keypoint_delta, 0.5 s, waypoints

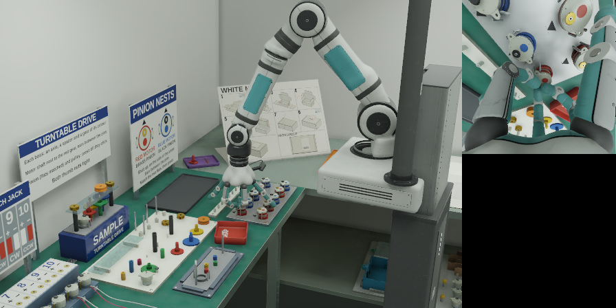R 27 853 1802, -1 100 0, -28 -1 -96, 4, tips 0 -10 129, 107 -34 135, 7 9 130, -7 8 130, -105 -34 136. Camera 885, 0 35 94, 100 0 0

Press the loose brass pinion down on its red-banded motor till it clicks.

R500498500500501497503501506t500502501i500499500m497497501r502499501l496499496
